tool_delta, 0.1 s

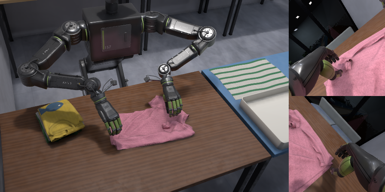R -81 1045 911, 10 99 -11, 65 -15 -75, 49, tips 15 15 124, 21 79 125, 4 79 125, -13 79 122, -27 81 109. L 192 1073 1047, 12 89 -43, -22 45 86, 35, tips 15 -22 124, 21 -72 125, 4 -72 125, -13 -73 122, -28 -75 109. Base. Camera 1138, 4 68 74, 100 -6 0

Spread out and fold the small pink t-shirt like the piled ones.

R504492495502501485498t500500500i500499500m500499500r500501500l500500500 L500506490496503513501t500501500i500499500m500500500r500500500l500500500 B500500500
